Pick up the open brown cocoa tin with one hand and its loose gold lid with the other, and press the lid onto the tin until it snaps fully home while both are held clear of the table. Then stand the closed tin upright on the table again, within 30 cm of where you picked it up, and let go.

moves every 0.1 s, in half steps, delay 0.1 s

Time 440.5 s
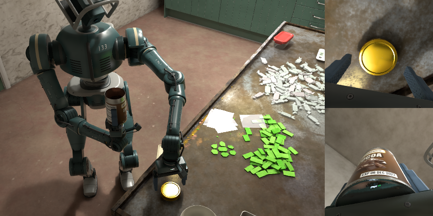C539 R460685487500400500498500600076e395736524 L514757442502600490403499475104e518684521

L503538494
L500522497
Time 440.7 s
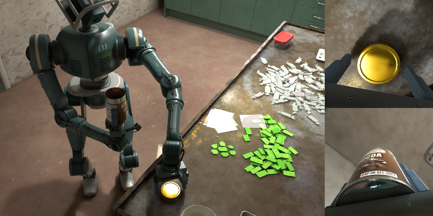C539 R460685487500400500498500600076e395736524 L515762441502600490403500475104e514688520

hold
L500504500
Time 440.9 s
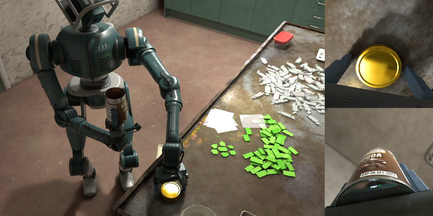C539 R460684487500400500498500600076e395736524 L515763441503599490403500474104e513690519

L500504500500500500460
L500504500499500501460
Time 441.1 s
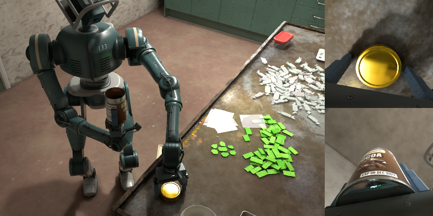C539 R460685487500400500498500600076e395736524 L515763441503599490403500474104e513690519

L497502500500500503460
L494502500500502503460
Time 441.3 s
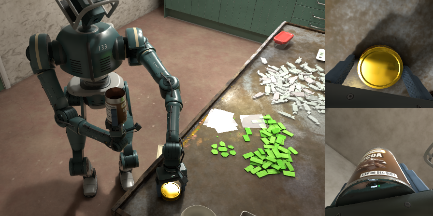C539 R461685487500400500498500600076e395736524 L516763441503599490403501474087e513690519

L494502500500502503490
L499502501499500501490
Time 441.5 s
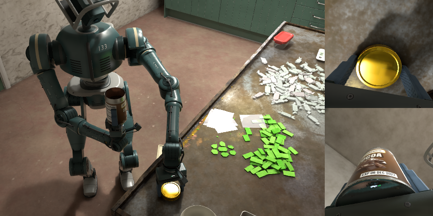C539 R460685487500400500498500600076e395736524 L515763441503599490403500475084e513690519

L500504500499500501490
hold
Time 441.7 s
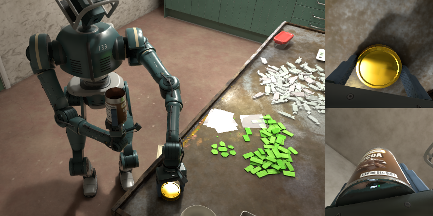C539 R460685487500400500498500600076e395736524 L515763441503599490403500475084e513690519

hold
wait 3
L499476501e510478502
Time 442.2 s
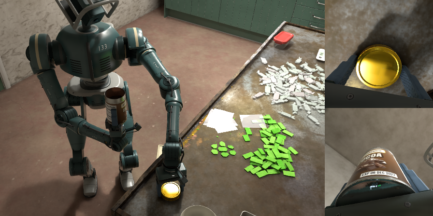C539 R460685487500400500498500600076e395736524 L515763441503599490403500475084e513690519

L499446501e520460503
L496416510500502500500
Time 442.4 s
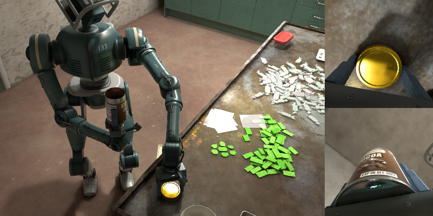C539 R460685487500400500498500600076e395736524 L515762441502599490403500475084e514688519

L488408522
L484402532501504501500
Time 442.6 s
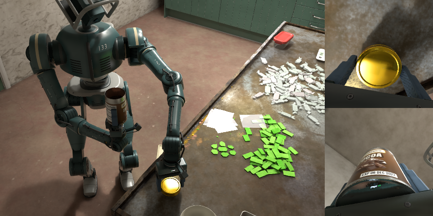C539 R460685487500400500498500600076e395736524 L514754442502599490403500475084e517683521

L478406541501506501500
L477408545500508500500e539442535
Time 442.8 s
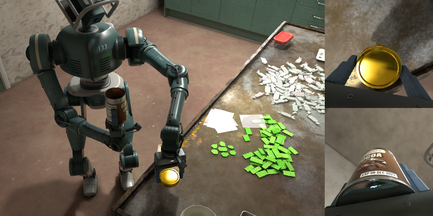C539 R460685487500400500498500600076e395736524 L513744445502599490403499476084e523677524

L477408545500508500500
L478408546503508500500
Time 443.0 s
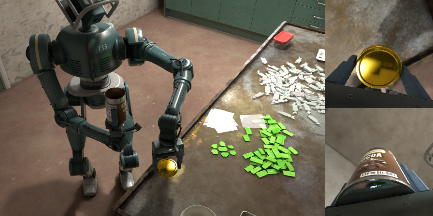C539 R461685487500400500498500600076e395736524 L510734449502599489402499479084e527671528

L475408546503508500500
L475408546501506501500
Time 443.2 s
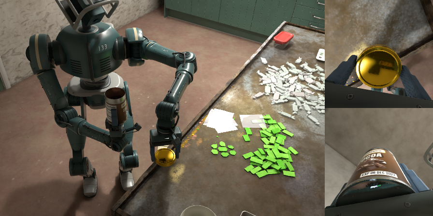C539 R460685487500400500498500600076e395736524 L508724454502599490402500482084e530666532

L475408546500506500500
L478410546500508500500e511456528
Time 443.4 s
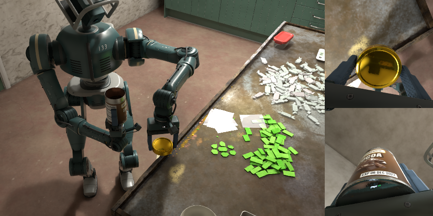C539 R460685487500400500498500600076e395736524 L505714459501599490401499484084e532662535

L477410545501508501500
L478410546503506500500
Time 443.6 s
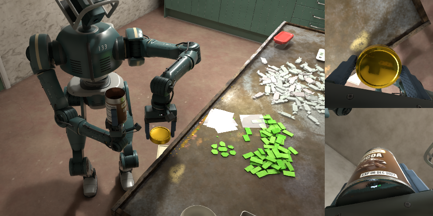C539 R461685487500400500498500600076e395736524 L503705464501599489401500487084e534657538

L475410546501506499500
L475408546500508500500
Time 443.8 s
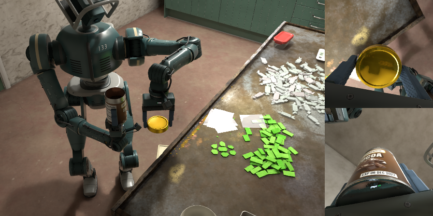C539 R460685487500400500498500600076e395736524 L501695469501599490401499489084e534653541

L475410546500508500500e494460520
L468416548501508501500e491458517
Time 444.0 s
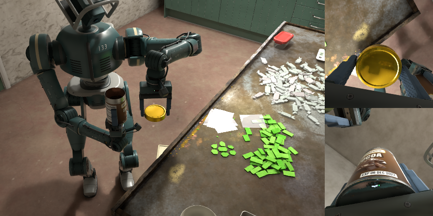C539 R460685487500400500498500600076e395736524 L498685473501599490400500491084e534650543

L458424549503506500500
L444446549501504499500
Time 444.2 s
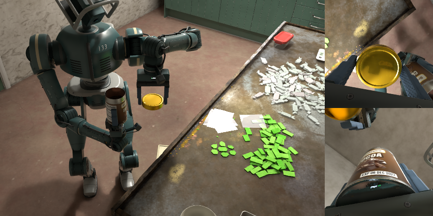C539 R461685487500400500498500600076e395736524 L495676478500599490400499494084e533645545

L434470544
L439488534
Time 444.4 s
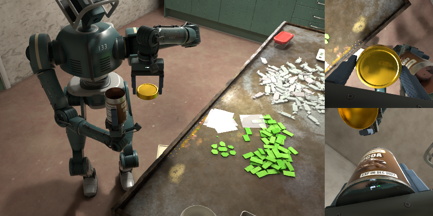C539 R460685487500400500498500600076e395736524 L489670484500600490400500495084e532642545

L452496525
L473500512
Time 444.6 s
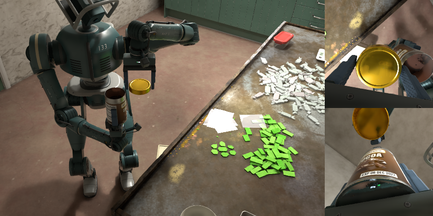C539 R460685487500400500498500600076e395736524 L483668488501599490400500496084e530640545

hold
hold
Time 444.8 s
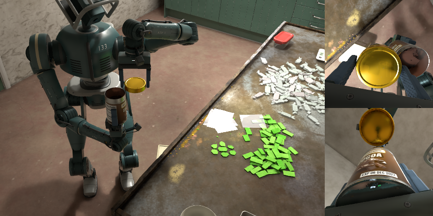C539 R460685487500400500498500600076e395736524 L479668489501600490400500496084e529639544

hold
L460504499490500504500e492492500
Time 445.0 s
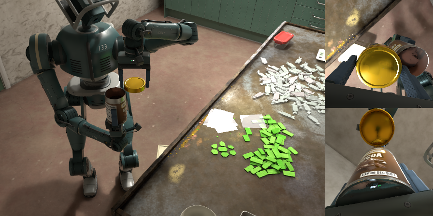C539 R461685487500400500498500600076e395736524 L479668489500600490400500496084e529639544

L424510499480500505500e485486496
L412514502477500505500
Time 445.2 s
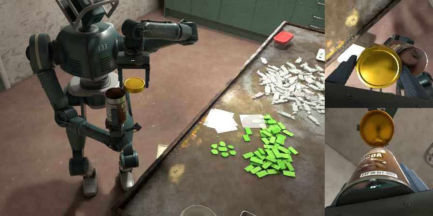C539 R461685487500400500498500600076e395736524 L476669489499599488400498496084e529639544

L428516500480500505500
L459516492487500504500
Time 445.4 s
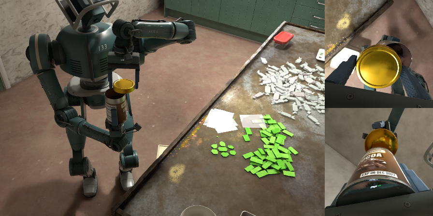C539 R460684487500400500498500600076e395736524 L467670489498598479400497496084e527637543

L483512486
L495508483
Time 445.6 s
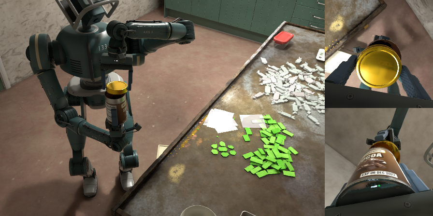C539 R460685487500400500498500600076e395736524 L462672488496597474400495496084e525637542

L497504483
L500502486
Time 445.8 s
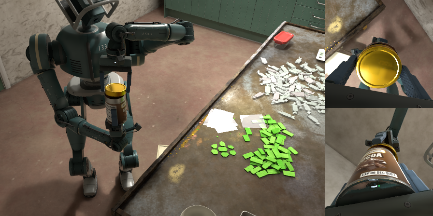C539 R460685487500400500498500600076e395736524 L461673487496596474400495496084e525638541

L502502490
L499502493
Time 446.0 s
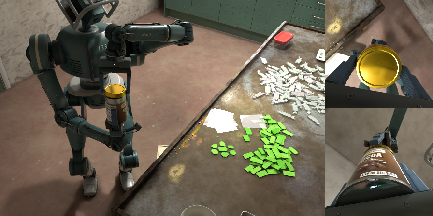C539 R460685487500400499498499600076e395736524 L461673485496597474400495497084e524638540

L494502497501500499500
L494504497509500497500
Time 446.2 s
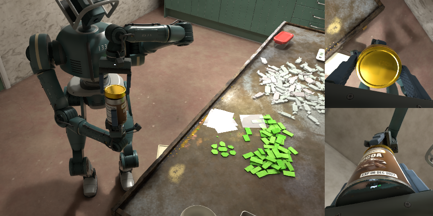C539 R460685486500400499499499600076e395736525 L461673485496597475400495497084e524638540

L500508497516500496500
L501510499517500497500
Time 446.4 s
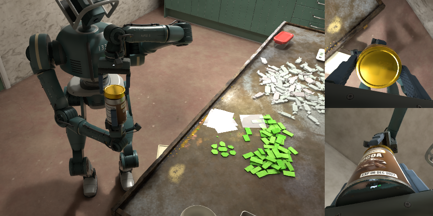C539 R460685486499400499498499600076e395736525 L460674485497597478400496497084e523638539

L501510501516500496500
L503510503511500497500
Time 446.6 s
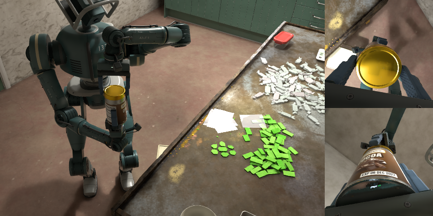C539 R460685486499400499499499600076e395736525 L460675485498599484400497497084e521638537

L501510504506500497500
L503508503
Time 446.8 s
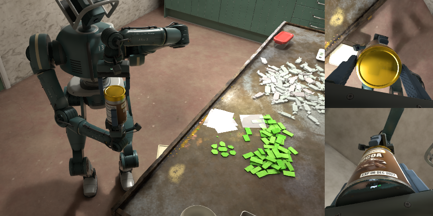C539 R460685487499400499498499600076e395736524 L461676485499599489400499496084e520638535

hold
L500500500
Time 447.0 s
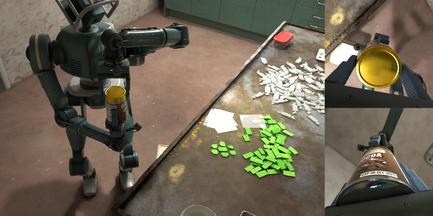C539 R461685487500400500498500600076e395736524 L461677485500599490400499496084e520639535

hold
L500498500500500500510
hold
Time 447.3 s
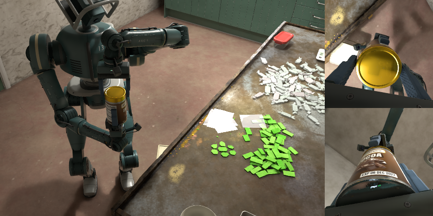C539 R461685487500400500498500600076e395736524 L461677485500599490400499496084e520639535

hold
hold
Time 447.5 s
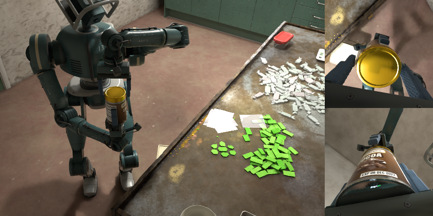C539 R460685487500400500498500600076e395736524 L461676485500599490400499496094e520639535

L500504500503500500500
L499528501506500500500
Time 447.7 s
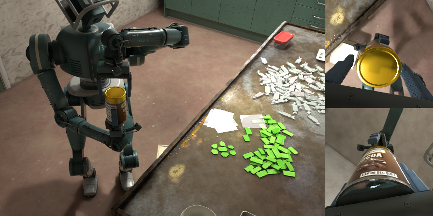C539 R460685487500400500498500600076e395736524 L461676485500599490400499496094e520639535

L499552501508500500500e503516492
L499564501511498500500e503520489
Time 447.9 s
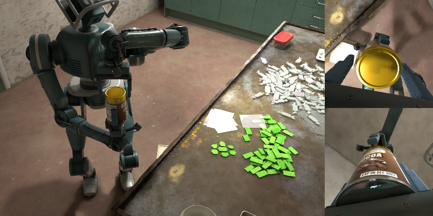C539 R460685487500400500498500600076e395736524 L461679485500600492400499496094e520640535

L499564501511498500500
L499552501508500500500
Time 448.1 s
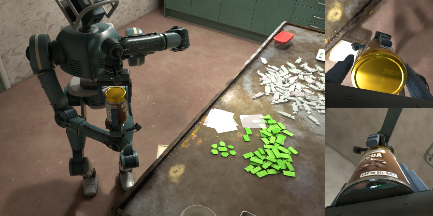C539 R461685487500400500498500600076e395736524 L461685486500600496400500496094e520642533

L500538500506500500500
L500520500
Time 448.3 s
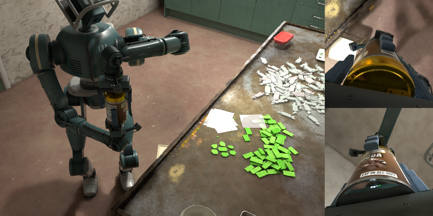C539 R460685487500400500498500600076e395736524 L461691486500600499400500496094e520644532

hold
hold
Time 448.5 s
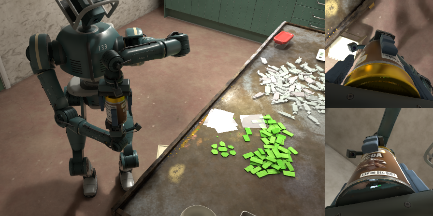C539 R461685487500400500498500600076e395736524 L461694486500600500400500496094e520646531

L499500501500500500460
L500500500500500500460
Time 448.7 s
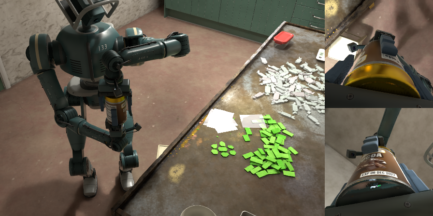C539 R460685487500400500498500600076e395736524 L461694486500600500400500496094e520646531

L500500500500500500460
L500500500500500500490
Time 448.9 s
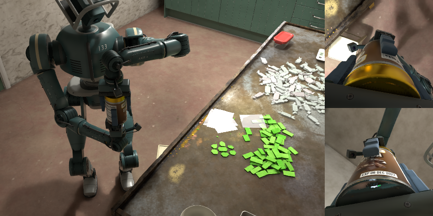C539 R460685487500400500498500600076e395736524 L460694486500600500400500496085e520646531

L501502501500500500490
L500512500500500500490
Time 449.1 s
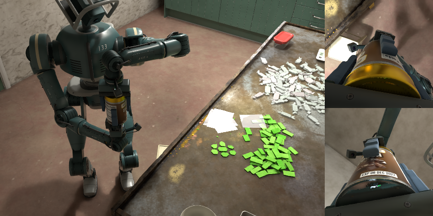C539 R460685487500400500498500600076e395736524 L461694486500600500400500496084e520646531

L500524500
L499532501
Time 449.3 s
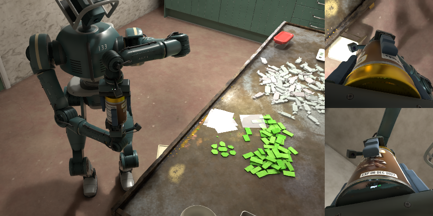C539 R460685487500400500498500600076e395736524 L461694486500600500400500496084e521646531

L500538503
L500544503
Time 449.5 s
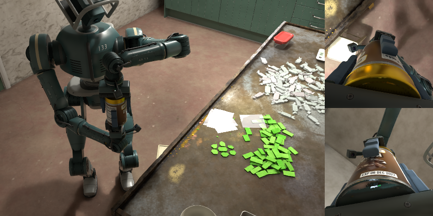C539 R460686487500400500499500600076e395736525 L460696486499600500400499496084e521647531

L500548503
L500548503
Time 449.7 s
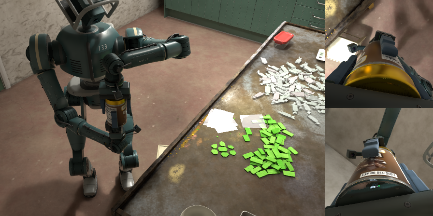C539 R460687487501400500498500600076e395737525 L460698485499600499400499496084e521648531

L501550504
hold
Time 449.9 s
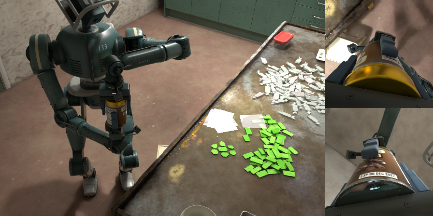C539 R460688487501400500498500600076e395737525 L460699485499600499400499496084e521648531

hold
hold
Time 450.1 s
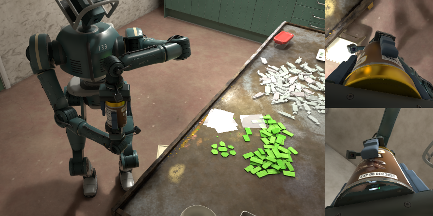C539 R460689487501400500498500600076e395737525 L460700485499600499400499496084e522649531

L501516504e496498499
L503494503
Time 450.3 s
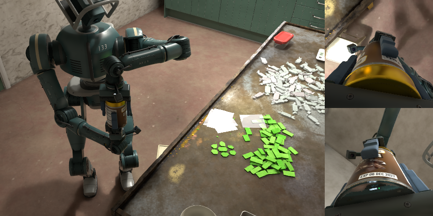C539 R460689487501400500498500600076e395737525 L460700485499600499400499496084e522649531

L500482503
L499480501
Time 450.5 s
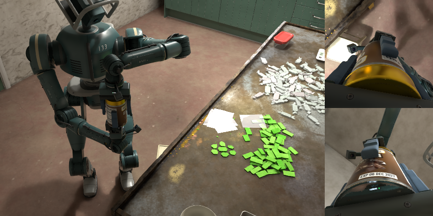C539 R461686487500400500498500600076e395737525 L461697486500600500400500496084e521647531

L499484501
L499488501
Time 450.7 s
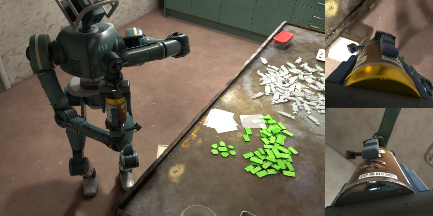C539 R461684487500400500498500600076e395736524 L461695486500600500400500496084e520646531

L499490501
hold
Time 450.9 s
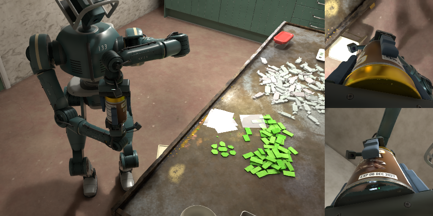C539 R461683487500400500498500600076e395736524 L461694486500600500400500496084e520646531

hold
hold
